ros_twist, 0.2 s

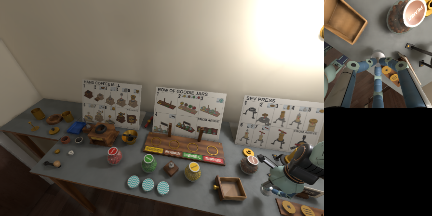R 356 -165 106, 11 -5 -99, 28 -96 8, 9, tips 0 -12 146, 10 6 146, -12 7 146. Base. Camera 56 226 707, 76 15 -64, 19 -98 0

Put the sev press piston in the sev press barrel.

twist: {linear: {x: 0.078, y: -0.074, z: 0.168}, angular: {x: -0.60, y: -0.89, z: 0.70}}
gripper: {position: 0.000}
thumb: {thumb_x: 0.000, thumb_y: 0.018, thumb_z: -0.007}
index: {index_x: -0.017, index_y: -0.008, index_z: -0.013}
middle: {middle_x: 0.017, middle_y: -0.009, middle_z: -0.010}
cmd_vel: {linear: {x: 0.000, y: 0.000}, angular: {z: 0.00}}
